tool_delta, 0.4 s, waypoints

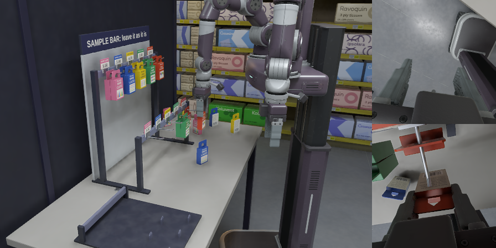R 79 483 1468, 0 100 0, 36 0 93, 52. L 278 411 989, 0 100 0, 1 0 100, 66. Base. Camera 1480, 0 35 94, 100 -1 0

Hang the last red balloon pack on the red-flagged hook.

R534500503500501499497 L500500500500500500500 B500500500
